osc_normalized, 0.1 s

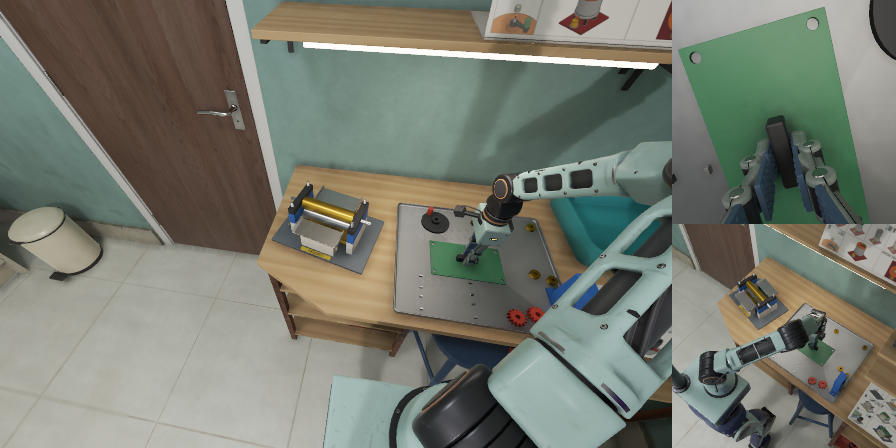R 508 -179 30, 0 0 -100, 100 -3 0, 15. Base. Camera -4 146 737, 63 9 -77, 14 -99 0

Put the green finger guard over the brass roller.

[-0.001, 0.002, 0.025, 0.000, 0.000, 0.000, 0.90, 0.000, 0.000, 0.000]
